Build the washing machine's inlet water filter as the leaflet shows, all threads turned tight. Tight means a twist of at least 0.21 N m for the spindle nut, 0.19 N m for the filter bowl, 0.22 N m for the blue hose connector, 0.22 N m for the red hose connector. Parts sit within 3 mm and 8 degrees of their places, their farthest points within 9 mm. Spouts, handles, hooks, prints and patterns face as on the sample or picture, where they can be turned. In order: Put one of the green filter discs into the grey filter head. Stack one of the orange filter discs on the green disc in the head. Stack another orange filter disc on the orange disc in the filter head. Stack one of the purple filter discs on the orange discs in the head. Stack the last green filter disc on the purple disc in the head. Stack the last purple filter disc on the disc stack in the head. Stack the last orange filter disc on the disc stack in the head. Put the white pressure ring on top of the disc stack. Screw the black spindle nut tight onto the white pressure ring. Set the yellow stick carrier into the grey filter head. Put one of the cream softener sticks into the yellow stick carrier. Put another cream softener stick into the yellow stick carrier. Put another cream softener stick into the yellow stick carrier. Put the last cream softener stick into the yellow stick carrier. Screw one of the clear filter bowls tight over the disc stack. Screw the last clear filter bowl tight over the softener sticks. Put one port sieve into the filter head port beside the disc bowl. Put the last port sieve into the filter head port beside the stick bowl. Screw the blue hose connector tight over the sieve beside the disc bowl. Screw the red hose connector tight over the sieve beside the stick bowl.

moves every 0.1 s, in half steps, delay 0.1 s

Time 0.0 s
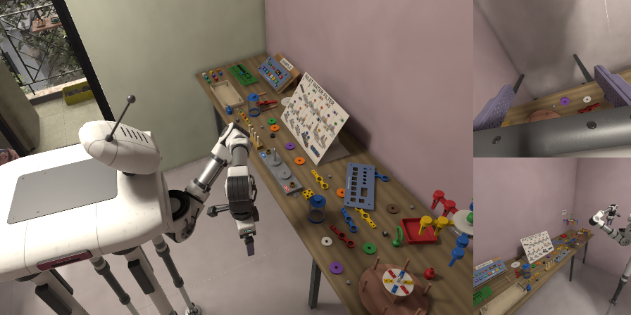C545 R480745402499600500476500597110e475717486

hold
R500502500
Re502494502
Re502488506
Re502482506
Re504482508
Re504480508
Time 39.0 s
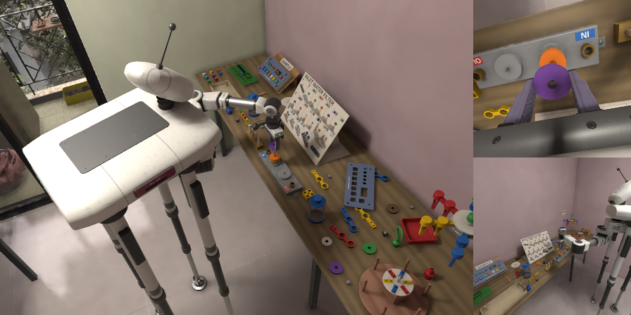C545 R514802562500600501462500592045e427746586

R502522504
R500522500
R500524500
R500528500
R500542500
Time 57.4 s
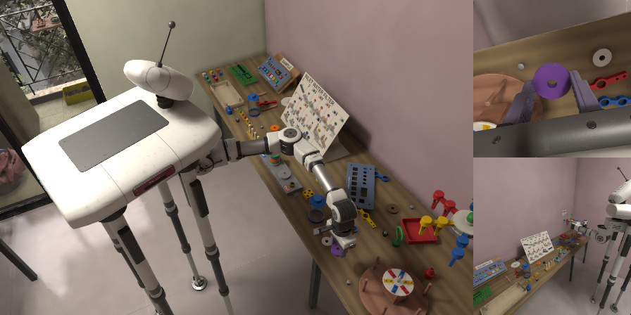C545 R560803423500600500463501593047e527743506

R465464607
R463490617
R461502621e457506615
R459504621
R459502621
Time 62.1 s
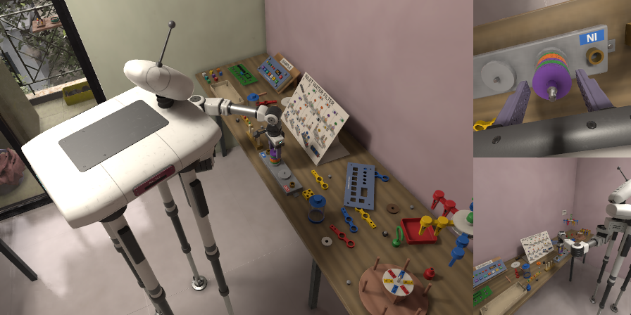C545 R515814562500600500462500592063e427753586

R500486500
R500464500
R500438504
R500418514500498500500
R503436544500490500500e496474498
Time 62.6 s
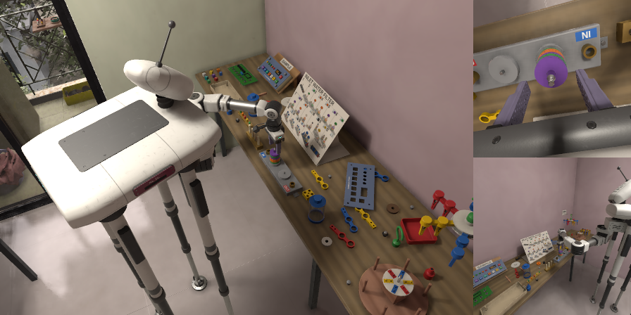C545 R515804563500600501462499592063e427749586

R506484584500482500500e490502500
R507520612498476500500
R505532622500474500500
R505536622502474500500
R507534622502474500500
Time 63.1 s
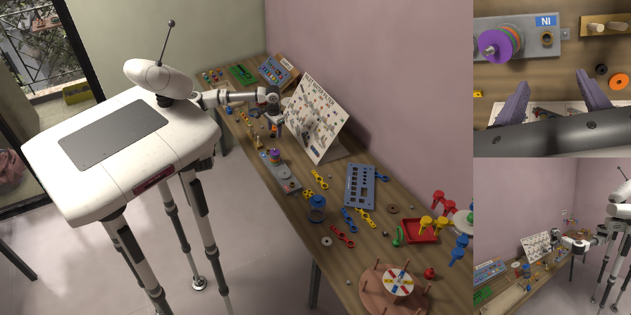C545 R516803588500600500445500583063e426748586

R509534622500474500503
R509534620500476500500
R507534620502476500500
R507534622504474500500
R507550602502478500500
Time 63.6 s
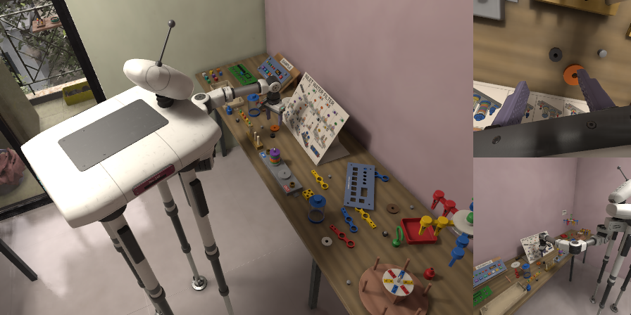C545 R519812621500600499427500568066e434751587

R504578566502486500500
R503586534
R502570512
R500544502
R500518500
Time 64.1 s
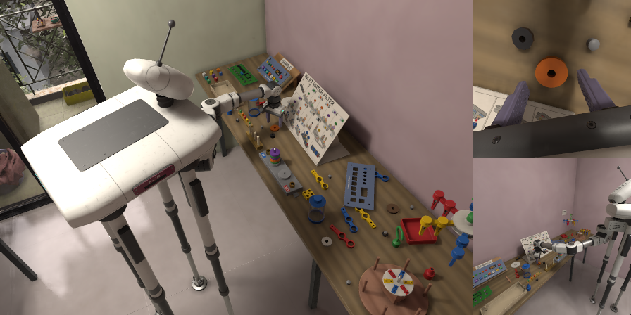C545 R520829633500600500421500561066e444759586

R500506500
hold
R500500500500498500500
R500500500
hold
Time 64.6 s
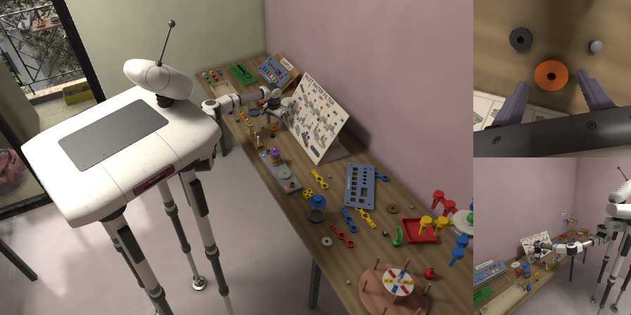C545 R520831633500600500421500561066e444760586

R500506500
R500516500
R500524498500502500500e502522498
R500524498e502522498
R500518500e500510498
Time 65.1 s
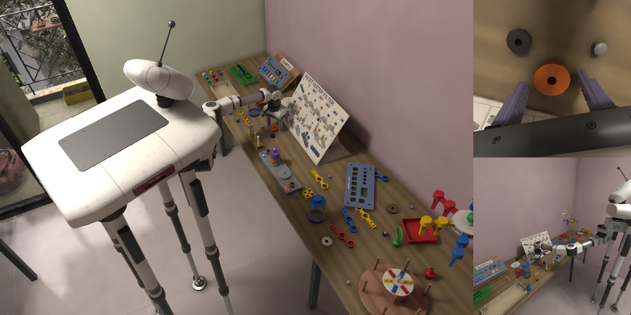C545 R520835633500600500421500562066e444762586

R500508500
hold
hold
R500500500500500500472
hold
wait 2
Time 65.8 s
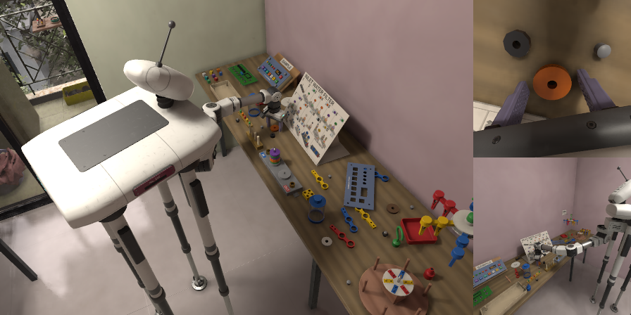C545 R520836633500600500421500561066e444764585

hold
hold
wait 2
R500480500500500500490
R500454500
R500424496
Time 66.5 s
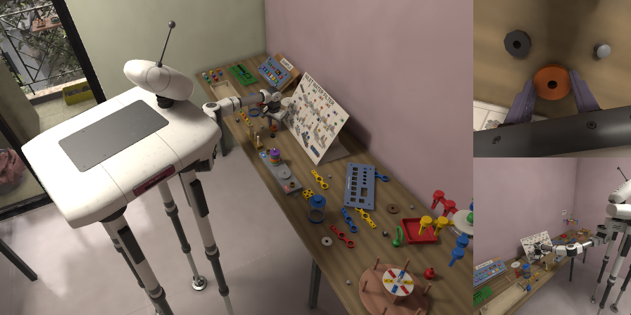C545 R520835633500600500421500562045e444763585

R498404486500502500500
R495412456500510500500
R494432422498516500500
R493452402498520500500
R493464392498524500500
